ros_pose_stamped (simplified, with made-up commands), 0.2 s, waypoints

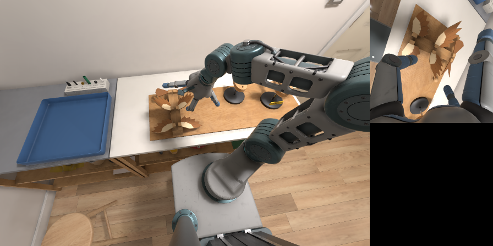R 411 68 231, 31 23 -92, 91 -35 22, 97, tips 0 -56 158, 124 0 138, 0 60 158, -124 0 138. Base. Head -8 61. Camera 5 154 736, 48 -7 -87, -14 -99 0
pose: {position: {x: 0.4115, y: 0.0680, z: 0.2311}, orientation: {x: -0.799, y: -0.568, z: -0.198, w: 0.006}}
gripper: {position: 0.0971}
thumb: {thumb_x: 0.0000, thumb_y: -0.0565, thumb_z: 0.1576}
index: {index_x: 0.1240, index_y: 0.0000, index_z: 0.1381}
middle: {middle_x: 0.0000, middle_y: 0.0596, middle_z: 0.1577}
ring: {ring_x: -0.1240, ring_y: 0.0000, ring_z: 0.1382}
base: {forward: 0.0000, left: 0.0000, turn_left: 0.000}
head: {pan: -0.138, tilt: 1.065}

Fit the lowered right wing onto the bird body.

pose: {position: {x: 0.3871, y: 0.0968, z: 0.1930}, orientation: {x: -0.765, y: -0.626, z: -0.152, w: 0.023}}
gripper: {position: 0.0763}
thumb: {thumb_x: 0.0000, thumb_y: -0.0445, thumb_z: 0.1576}
index: {index_x: 0.1237, index_y: 0.0000, index_z: 0.1387}
middle: {middle_x: 0.0000, middle_y: 0.0476, middle_z: 0.1577}
ring: {ring_x: -0.1237, ring_y: 0.0000, ring_z: 0.1387}
base: {forward: 0.0001, left: 0.0000, turn_left: 0.000}
head: {pan: -0.141, tilt: 1.064}
